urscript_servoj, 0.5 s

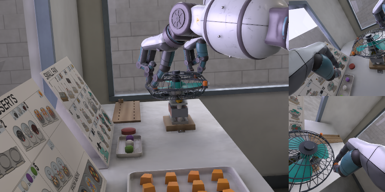R joints 155 46 -107 136 78 -104 129, 588 -166 174, 1 -1 -100, 71 -70 1, 0, tips 22 47 152, 25 75 156, 9 56 79. L joints 133 64 -90 116 89 -37 8, 745 143 206, 24 -26 -94, -62 70 -35, 0, tips 21 -44 153, 24 -72 155, 8 -54 93. Torso joints 278. Base. Camera 707 1263 386, 5 -98 -20, -100 -4 -5
servoj([2.7007, 0.7981, -1.8605, 2.3691, 1.3632, -1.8109, 2.2553]) # right
rq_move(255) # right
set_thumb([0.022, 0.047, 0.152]) # right
set_index([0.025, 0.075, 0.156]) # right
set_middle([0.009, 0.056, 0.079]) # right
servoj([2.3251, 1.1133, -1.5633, 2.0318, 1.5547, -0.6542, 0.1310]) # left
rq_move(255) # left
set_thumb([0.021, -0.044, 0.153]) # left
set_index([0.024, -0.072, 0.155]) # left
set_middle([0.008, -0.054, 0.093]) # left
set_torso([0.278])
set_base([0.000, 0.000, 0.0000])

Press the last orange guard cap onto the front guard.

servoj([2.7014, 0.7939, -1.8571, 2.3753, 1.3736, -1.8122, 2.2634]) # right
set_thumb([0.024, 0.052, 0.150]) # right
set_index([0.028, 0.053, 0.148]) # right
servoj([2.3258, 1.1167, -1.5624, 2.0348, 1.5554, -0.6538, 0.1305]) # left
